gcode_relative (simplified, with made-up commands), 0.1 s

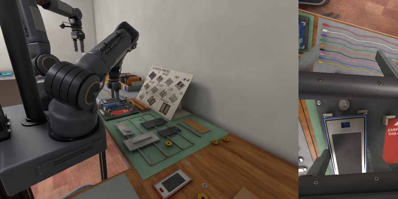R 416 186 65, -1 -1 -100, -18 -98 1, 71. L 321 482 364, 0 0 -100, 0 100 0, 110. Base. Camera -60 -624 408, 66 66 -35, 72 -69 4

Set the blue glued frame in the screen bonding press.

T1 G91 G1 X0.1 Y0.1 Z-3.9 A0.0 B0.0 C0.0 S65.5
